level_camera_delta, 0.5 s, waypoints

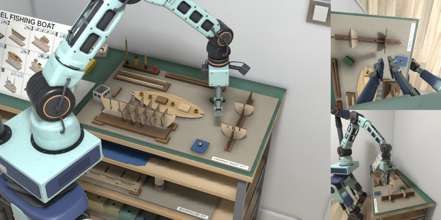R 174 1084 1320, 6 100 0, -4 1 -100, 16. Camera 2017, 0 64 77, 100 0 0

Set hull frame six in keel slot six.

R569529478501536505500
